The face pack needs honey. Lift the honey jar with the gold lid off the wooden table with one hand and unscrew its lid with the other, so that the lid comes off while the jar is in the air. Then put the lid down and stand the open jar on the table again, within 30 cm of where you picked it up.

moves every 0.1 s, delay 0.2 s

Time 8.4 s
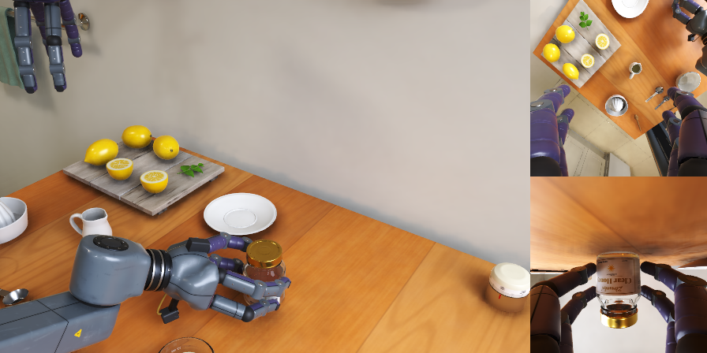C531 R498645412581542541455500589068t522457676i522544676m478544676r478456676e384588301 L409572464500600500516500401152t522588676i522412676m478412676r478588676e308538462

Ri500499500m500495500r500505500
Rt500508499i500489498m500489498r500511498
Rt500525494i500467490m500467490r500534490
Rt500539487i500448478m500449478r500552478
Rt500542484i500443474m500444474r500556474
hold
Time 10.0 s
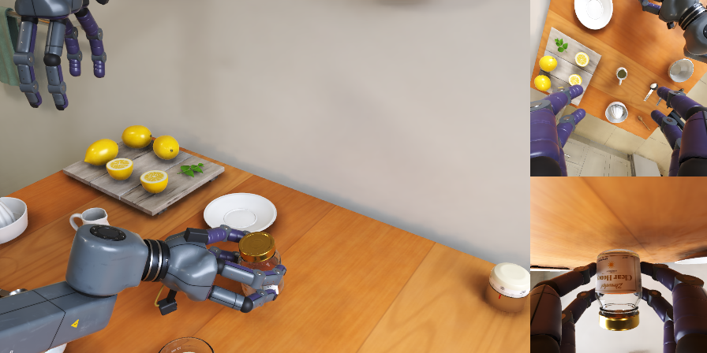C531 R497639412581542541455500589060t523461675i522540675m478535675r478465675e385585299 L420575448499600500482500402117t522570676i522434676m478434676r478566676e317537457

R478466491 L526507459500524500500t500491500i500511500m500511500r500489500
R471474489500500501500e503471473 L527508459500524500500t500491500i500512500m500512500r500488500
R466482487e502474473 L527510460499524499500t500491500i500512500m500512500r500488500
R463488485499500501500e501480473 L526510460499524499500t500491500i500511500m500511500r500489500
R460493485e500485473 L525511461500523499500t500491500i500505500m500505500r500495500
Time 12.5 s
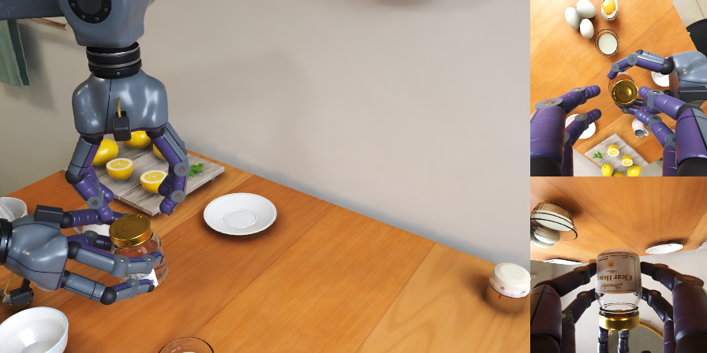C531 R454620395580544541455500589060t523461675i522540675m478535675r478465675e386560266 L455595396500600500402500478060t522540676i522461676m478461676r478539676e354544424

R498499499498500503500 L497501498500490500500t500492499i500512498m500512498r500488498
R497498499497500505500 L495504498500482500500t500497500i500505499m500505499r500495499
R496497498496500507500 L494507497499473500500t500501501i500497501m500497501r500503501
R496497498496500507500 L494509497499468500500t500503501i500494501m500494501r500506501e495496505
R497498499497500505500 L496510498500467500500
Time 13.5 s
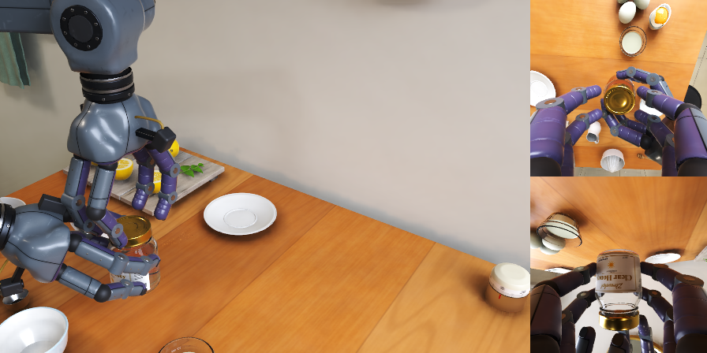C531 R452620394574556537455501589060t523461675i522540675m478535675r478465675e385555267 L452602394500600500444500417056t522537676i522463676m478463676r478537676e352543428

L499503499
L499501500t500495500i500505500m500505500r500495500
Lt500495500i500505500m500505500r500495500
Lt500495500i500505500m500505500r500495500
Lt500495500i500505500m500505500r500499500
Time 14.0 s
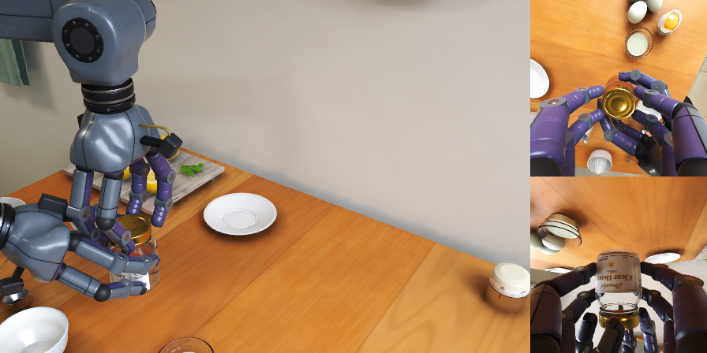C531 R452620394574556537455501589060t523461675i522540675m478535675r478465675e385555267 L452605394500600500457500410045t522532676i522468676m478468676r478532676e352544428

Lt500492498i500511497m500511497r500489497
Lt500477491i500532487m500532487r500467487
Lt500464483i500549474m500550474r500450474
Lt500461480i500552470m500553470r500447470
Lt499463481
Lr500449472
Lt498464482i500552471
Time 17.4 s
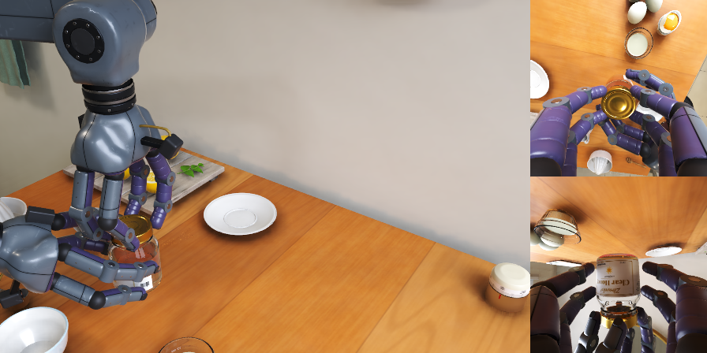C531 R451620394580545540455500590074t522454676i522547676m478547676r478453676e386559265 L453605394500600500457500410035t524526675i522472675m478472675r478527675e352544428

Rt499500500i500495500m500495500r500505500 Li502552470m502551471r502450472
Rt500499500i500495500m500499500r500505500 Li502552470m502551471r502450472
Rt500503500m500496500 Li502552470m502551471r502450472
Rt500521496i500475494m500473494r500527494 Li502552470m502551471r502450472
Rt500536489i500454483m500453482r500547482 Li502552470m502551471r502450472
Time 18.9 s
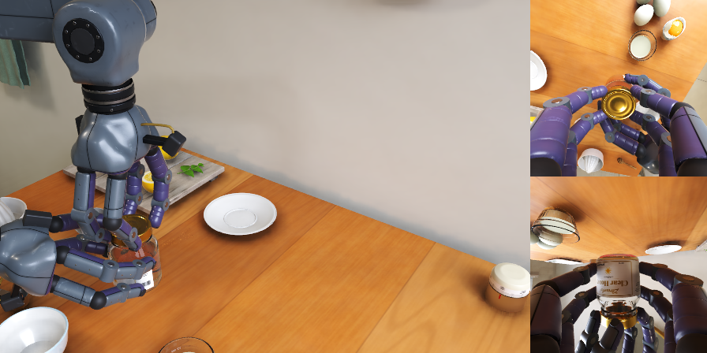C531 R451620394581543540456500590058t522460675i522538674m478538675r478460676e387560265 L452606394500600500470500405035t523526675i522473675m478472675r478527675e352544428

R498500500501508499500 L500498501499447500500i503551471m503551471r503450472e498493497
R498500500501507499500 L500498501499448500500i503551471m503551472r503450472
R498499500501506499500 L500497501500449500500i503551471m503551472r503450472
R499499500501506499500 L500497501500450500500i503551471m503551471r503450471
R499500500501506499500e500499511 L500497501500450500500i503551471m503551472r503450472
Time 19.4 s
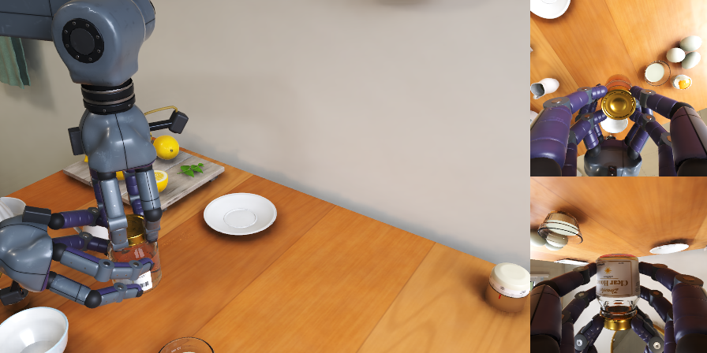C531 R451620394584543534463500593058t522460675i522538674m478538675r478460676e387561268 L452605394500600500552500415035t523526675i522473675m478473675r478527675e351541427

R498500500501505500500 L500498501500450500500i503551471m503551472r503450472
R498500500501505500500 L500497500499451500500i503551471m503551471r503450472e498492496
R499500500501505499500 L500497500499451500500i503551471m503551471r503450472
R499500500501505499500 L500497500500451500500i503551471m503551471r503450472
R498500500501505500500 L500497501500450500500i503551471m503551471r503450472
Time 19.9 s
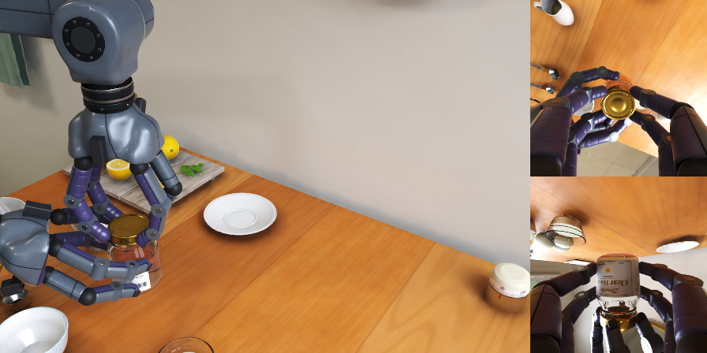C531 R451620394586543526472500596058t522460675i522538674m478538675r478460676e387560274 L452605394500600500600500493035t523526675i522473675m478472675r478527675e351538425

R498500500500505500500 L500497501500449500500i503551471m503551471r503450472
R498500500500505499500 L500497500500449500500i503551471m503551471r503450472e498493493
R498500500501505499500 L501497500500449500500i503551471m503551472r503450472
R499500500501505499500 L501497500500448500500i503551471m503551472r503450472
R498500501500505500500 L500497501500448500500i503551471m503551472r503450472
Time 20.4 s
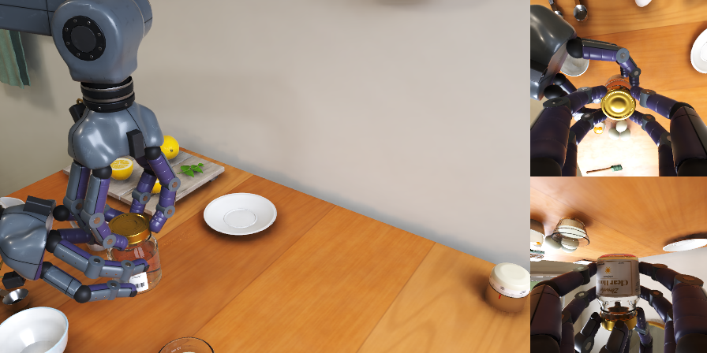C531 R451620394588543518479501598058t522460675i522538674m478538675r478460676e387561279 L452605394499600500569500572035t523526675i522473675m478472675r478527675e350535422

R498501501500505500500 L500498501500449500500i503551471m503551472r503450472e498492493
R498500500501505499500 L500497501500450500500i503551471m503551472r503450472
R498500500501505499500 L500497500500450500500i503551471m503551472r503450472
R498500500500504499500 L501497500500452500500i503551471m503551472r503450472e501505505
R498500500500504499500 L501497501500456500500i503551471m503551472r503450472e503512511
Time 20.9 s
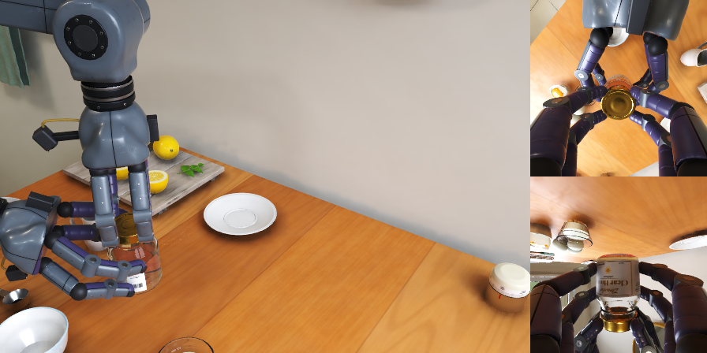C531 R451620394590543510489500599058t523460675i522538674m478538675r478460676e387562283 L452605394500600499468500595035t523526675i522473675m478473675r478527675e349531419

R498501501500504499500 L500497501500465500500i503551471m503551472r503450472e503512511
L500496501500477500500i503551471m503551472r503450472e502510508
L500496500500488500500i503551471m503551472r503450472e502507505
L500495500i503551471m503551472r503450472e502505503
Li503551471m503551472r503450472e501503501
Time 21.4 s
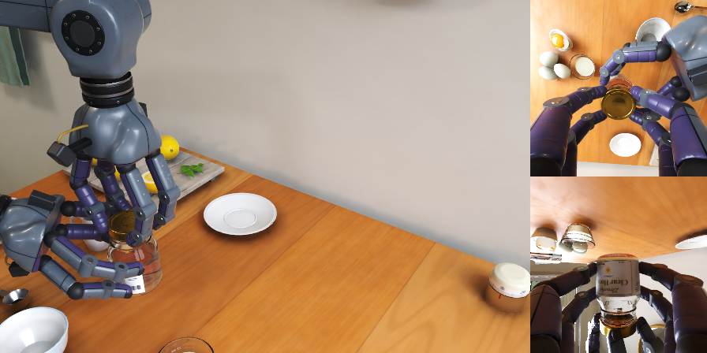C531 R451621394590543504495500600058t523460675i522538674m478538675r478460676e386563287 L452603394500600499413500550035t523526675i522473675m478473675r478527675e350535423

R500498500 L499499500500500500500i503551471m503551472r503450472
Li503551471m503551472r503450472
Rr500556473 Li503551471m503551472r503450472
Li503551471m503551472r503450472
Li503551471m503551472r504450472
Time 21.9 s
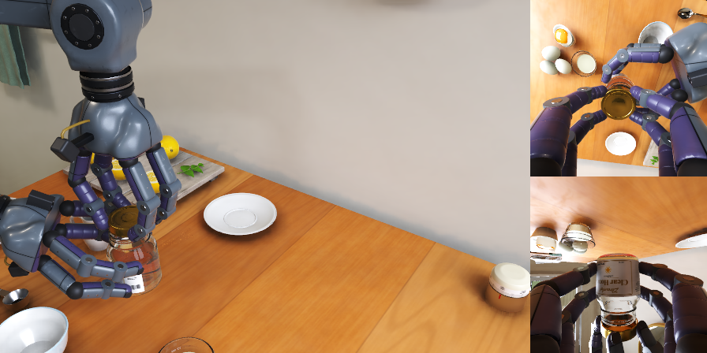C531 R451620394590543504496500600058t523460675i522538674m478538675r478460676e386563287 L452602394500600499411500546035t523526675i522473675m478473675r478527675e350537424

Li504551471m504551472r504450472
R499498499 L499501500i504551471m504551472r504450472
Li504551471m504551472r504450472
Li504551471m504551472r504450472
Li504551471m504551472r504450472
Li504551471m504551472r504450472
L500498500t498464483i504551471m504551472r504450472
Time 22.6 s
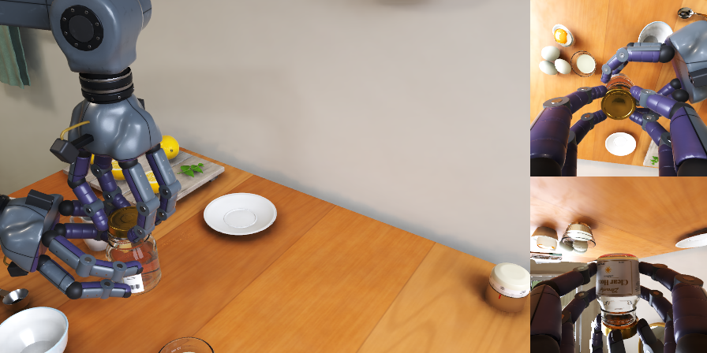C531 R451620394590543504496500600058t523460675i522538674m478538675r478460676e386563287 L452602394500600499411500546035t523526675i522473675m478473675r478527675e350537424

L500493501500502500500i504551471m504551472r504450472e501503502
R499498500 L499487505500504500500i504551471m504551472r504450472e501506506
L498484516500506500500i504551471m504551472r504450472e499507511
L497484528501509500500i504551471m504551472r504450472e496506514
L496492541501511500500i504551471m504551472r504450472e492505517
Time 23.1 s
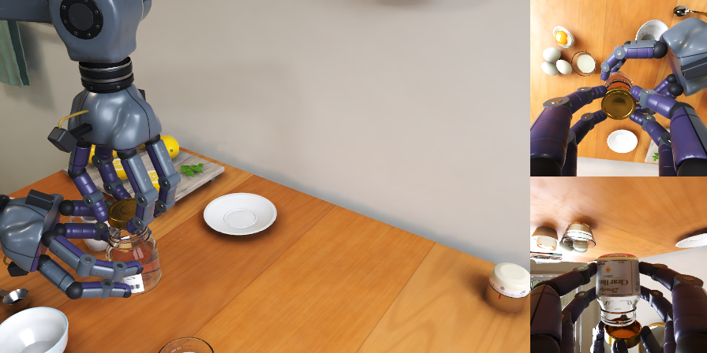C531 R451620394590543504496500600058t523460675i522538674m478538675r478460676e386563287 L452599395500600499413500549035t523526675i522473675m478473675r478527675e350538425

L495501549500513500500i504551471m504551472r504450472e490505520
L495511550500514500500i504551471m504551472r504450472e490509522
L495519547500514500500i504551471m504551472r504450472e492517524
L496527543501514500500i504551470m504551471r504450471
L496534539501514500500i504551470m504551471r504450471
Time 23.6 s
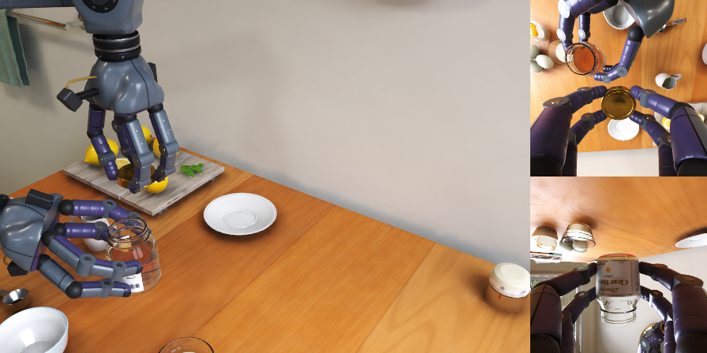C531 R451620394590543504496500600058t523460675i522538674m478538675r478460676e386563287 L450598418500600500426501567035t523526675i522473675m478473675r478527675e346542436

L497540532501514500500i504551471m504551472r504450472
L497544526501513500500i504551471m504551472r504450472
L498548519500513500500i504551471m504551472r504450472
L498549514500513500500i504551470m504551471r504450471
L499546509501510500500i504551470m504551471r504450471
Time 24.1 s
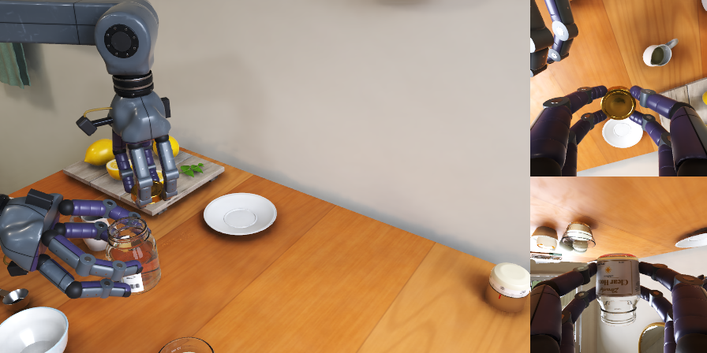C531 R451620394590543504496500600058t523460675i522538674m478538675r478460676e386563287 L448618438500600500447500585035t523526675i522473675m478473674r478527675e342552446

L499540505501507500500i504551471m504551472r504450472
L499534502i504551471m504551472r504450472
L499529501500501499500i504551471m504551472r504450472e500517505
L499523500i504551470m504551471r504450471e500514504
L500517500i504551470m504551471r505450471
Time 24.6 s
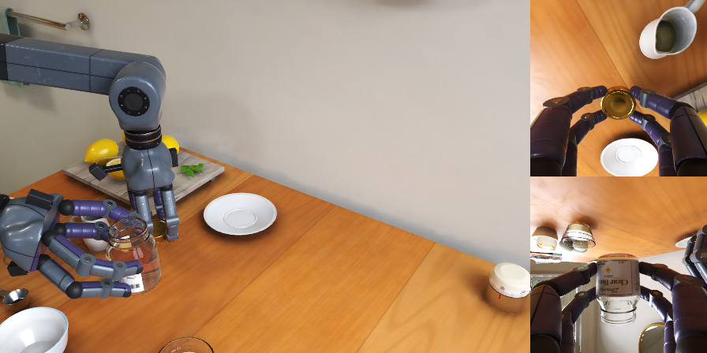C531 R451620394590543504496500600058t523460675i522538674m478538675r478460676e386563287 L448642443499600501462499592035t523526675i522473675m478473674r478527675e343562449

L500510499i504551471m505551472r505450472
L499506499i505551471m505551472r505450472
Li505551471m505551472r505450472
Li505551470m505551471r505450471
Li505551470m505551471r505450471
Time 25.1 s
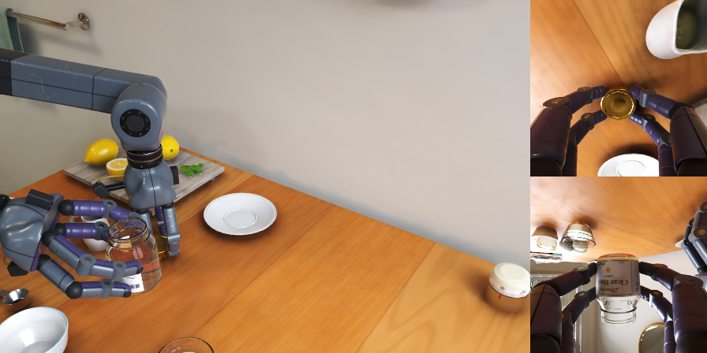C531 R451620394590543504496500600058t523460675i522538674m478538675r478460676e386563287 L448651443500600501462499593035t523526675i522473675m478473674r478527675e343567450

Li505551471m505551472r505450472
Lt498474489i503538482m503538483r503462483
Rm500447478r500556472 L500500500t499492498i501512497m501512497r501488497
R501499500 L500501500t500501500i500499500m500499500r500501500
R505499501 Lt500502500i500498500m500498500r500502500
R510499504500498500500 L500499500t500503500i500498500m500497500r500502500
R517499507500496500500e500500500 L500494500t500503500i500497500m500497500r500503500
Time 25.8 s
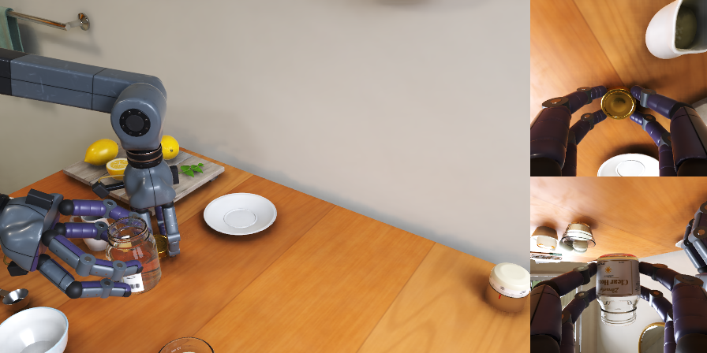C531 R451620394590542504496500600058t523461675i522538675m478538675r478461675e386563287 L448651443500600500462500593038t523528675i522471675m478471675r478529675e343567450

R524499508501494500500e500499499 L500487499t499511500i500490500m500490500r500510500
R531498511501492501500e500500498 L498477499i500488500r500512500
R538498513501490501500 L497469500i500493501m500493501r500507501
R542499514501489500500 L495461502t500502501
R542501515500488500500 L491457503
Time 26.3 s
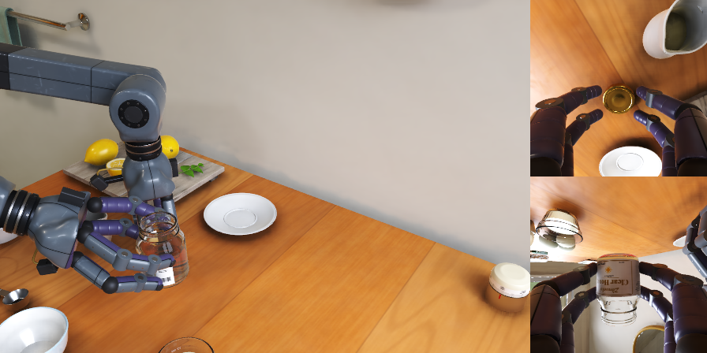C531 R462620398589543512487500599058t523461675i522538675m478538675r478461675e386564288 L448646443500600501462500593058t523539675i522462675m478462675r478538675e342565450

R541503515500488501500e500509507 L487456504
R539507514501489501500e499510511 L483458506
R536512512501491500500 L480463508
R530520511501492500500 L479470508
R523525508501493500500 L480478507
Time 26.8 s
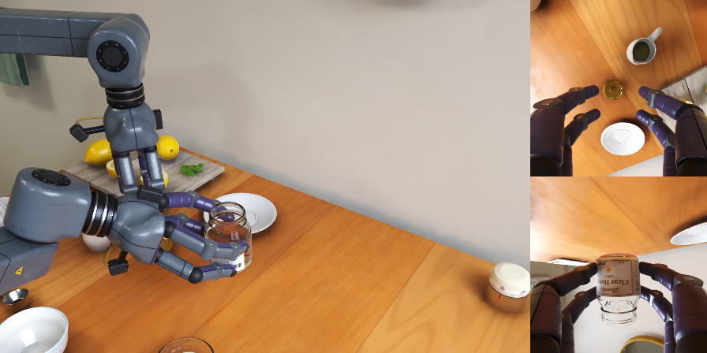C531 R484622407585545528470499595058t523461675i522538675m478538675r478461675e386570292 L443625445501600501462500593063t523541676i522459676m478459676r478541676e336556454

R516528505501494500500 L483485506
R509528503501496500500 L488490504
R504525501500497500500 L492494502
R501520500 L496498501
R500515499
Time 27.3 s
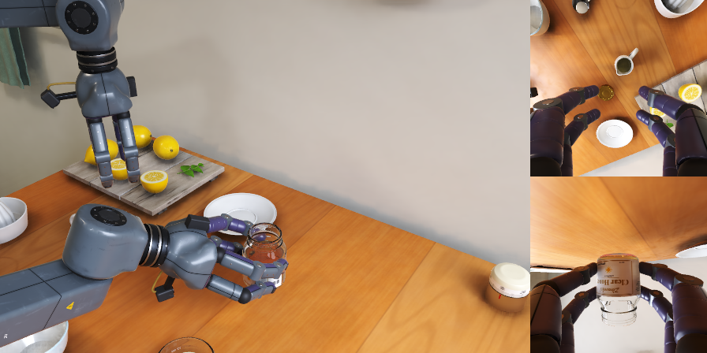C531 R498637412580545539457498590058t523461675i522538675m478538675r478461675e385583300 L432612449501600501462500593063t523541676i522459676m478459676r478541676e327553459

R499510500
R500505500
hold
hold
hold
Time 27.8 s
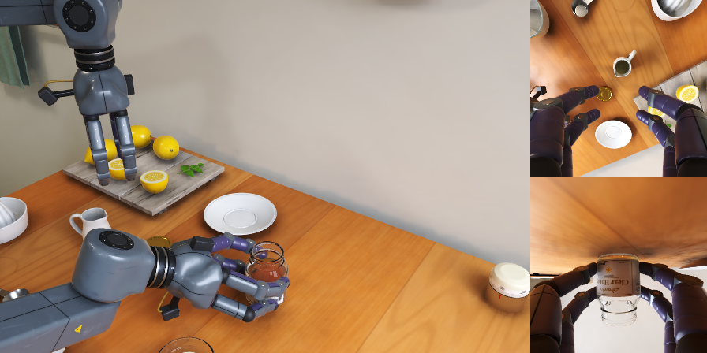C531 R498645412580545540456498590058t523461675i522538675m478538675r478461675e384589301 L432612449500600501462500593063t523541676i522459676m478459676r478541676e326553459

R499500500
hold
R499501500
hold
hold
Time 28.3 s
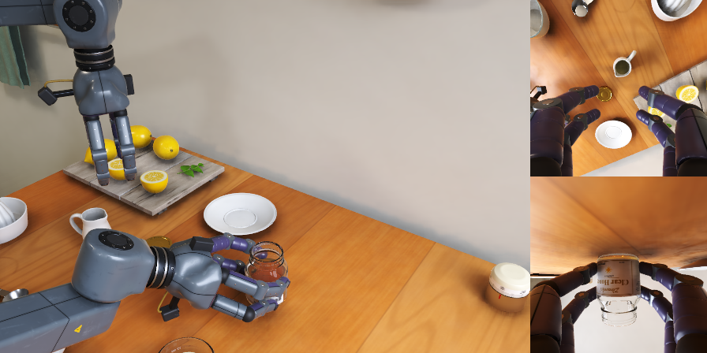C531 R498645412580545540456498590058t523461675i522538675m478538675r478461675e384589301 L431612449500600501462500593063t523541676i522459676m478459676r478541676e326553459

R499502500t500529491i501460487m501460487r501542484
Rt500509498i500488498m500488498r500513497
R498502500t500499500i500501500m500500501r500499500
R497501500t500498500i500502500m500501500r500498500e500496497
R495499498t500497500i500503500m500502500r500497500e502494493
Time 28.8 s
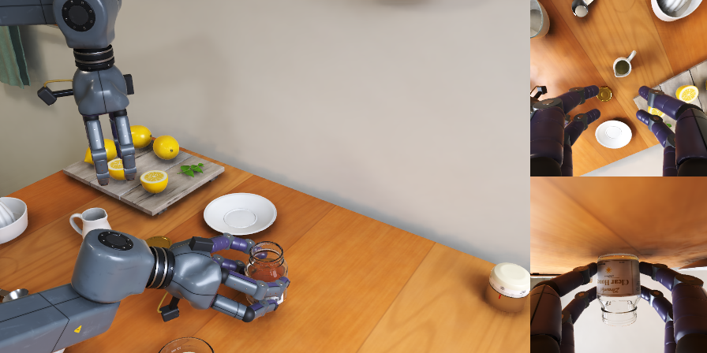C531 R498645412580545540456499590059t523461675i522539675m478539675r478461675e383589302 L431611449500600501462500593063t523541676i522459676m478459676r478541676e326553459

R491496495t500497500i500504500m500504499r500496500e505491487
R486490492t500488500i500513500m500513499r500487500e507486480
R481485489m500513500r500487500e507482473
R475480487m500509500r500491500e508477469
R471475485i500504500r500498500e506474467 Le500496499
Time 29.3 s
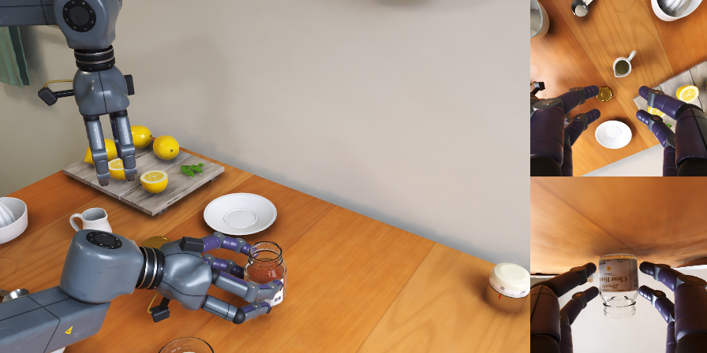C531 R494644410580545540456498590073t522453675i522545675m478546675r478453676e386585296 L432612449500600500462500593063t523541676i522459676m478459676r478541676e326553459

R472467485t500499501m500500501e503471467
R475463487e501472474
R481466491500500500500e499476481
R487472494e498480487
R493480496
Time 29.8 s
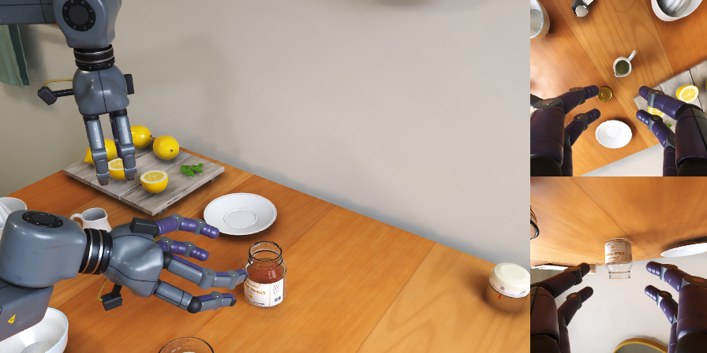C531 R479628403580545540456498590090t523445676i522554675m478555676r478445676e388571279 L431611449500600501462499593063t523541676i522459676m478459676r478541676e326552459

R497487498
R499494499
hold
hold
hold
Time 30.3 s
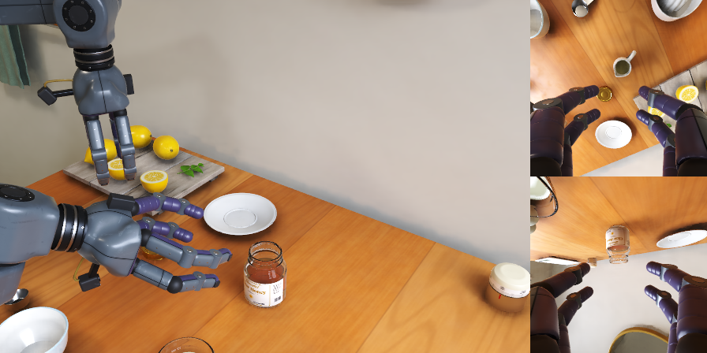C531 R475619401580545540456498590090t523445676i522554675m478554676r478445676e388565275 L431611449500600501462500593063t523541676i522459676m478459676r478541676e326552459

hold
hold
R501500500
hold
hold
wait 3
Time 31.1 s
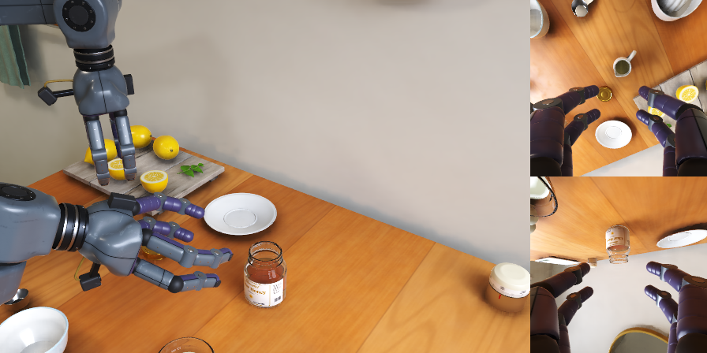C531 R475619401580545540456498590090t523445676i522554675m478554676r478445676e388565275 L431611449500600501462500593063t523541676i522459676m478459676r478541676e326552459

hold
hold
hold
hold
hold
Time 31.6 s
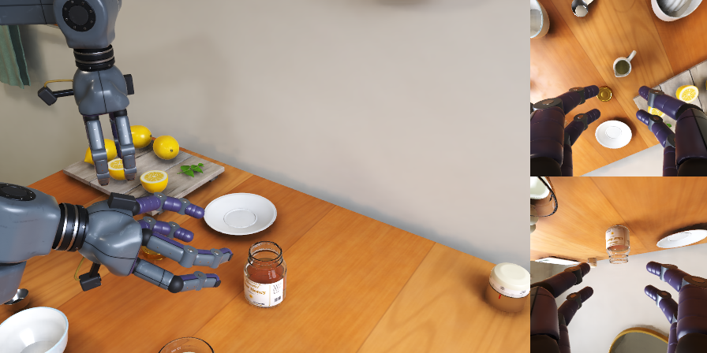C531 R475619401580545540456498590090t523445676i522554675m478554676r478445676e388565275 L431611449500600501462500593063t523541676i522459676m478459676r478541676e326552459

done
